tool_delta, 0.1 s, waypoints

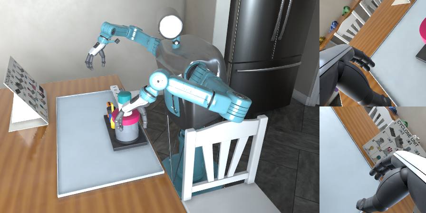R -362 585 1528, 0 100 0, -77 0 -64, 60, tips 15 9 125, 21 84 126, 4 84 125. L -103 586 900, 1 100 0, 100 -1 9, 74, tips 15 -2 125, 21 -91 126, 4 -91 125. Base. Camera 804, 0 49 87, 100 0 0

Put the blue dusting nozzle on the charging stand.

done
